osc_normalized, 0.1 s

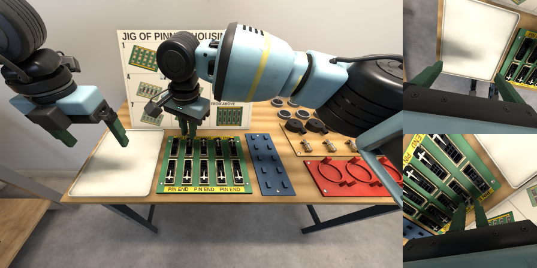R 519 38 52, 0 -1 -100, 51 86 0, 19. L 434 233 115, 0 0 -100, 0 -100 0, 110. Base. Head 0 48. Camera 236 0 355, 67 0 -74, 0 -100 0

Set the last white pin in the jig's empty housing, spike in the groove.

[-0.004, 0.070, -0.015, -0.002, 0.002, 0.225, 0.71, 0.000, 0.000, 0.000, 0.000, 0.000, 0.000, -0.99, 0.000, 0.000, 0.000, 0.000, 0.000]
